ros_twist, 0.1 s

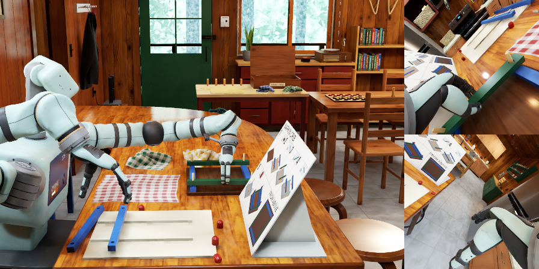R 360 -441 1243, 0 0 -100, 98 -17 0, 81, tips 13 -10 103, 18 89 104, 3 90 105. L 617 222 1050, -3 0 -100, -4 100 0, 15, tips 13 -26 104, 17 -54 105, 4 -55 105. Base. Camera 591 -1436 1626, -3 97 -24, 100 3 0

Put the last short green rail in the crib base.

right_twist: {linear: {x: 0.000, y: 0.000, z: 0.000}, angular: {x: 0.00, y: 0.00, z: 0.00}}
right_gripper: {position: 0.081}
right_thumb: {thumb_x: 0.000, thumb_y: 0.000, thumb_z: 0.000}
right_index: {index_x: 0.000, index_y: 0.000, index_z: 0.000}
right_middle: {middle_x: 0.000, middle_y: 0.000, middle_z: 0.000}
left_twist: {linear: {x: 0.003, y: -0.002, z: -0.008}, angular: {x: 0.00, y: 0.00, z: 0.00}}
left_gripper: {position: 0.001}
left_thumb: {thumb_x: 0.000, thumb_y: 0.000, thumb_z: 0.000}
left_index: {index_x: 0.000, index_y: 0.000, index_z: 0.000}
left_middle: {middle_x: 0.000, middle_y: 0.000, middle_z: 0.000}
cmd_vel: {linear: {x: 0.000, y: 0.000}, angular: {z: 0.00}}
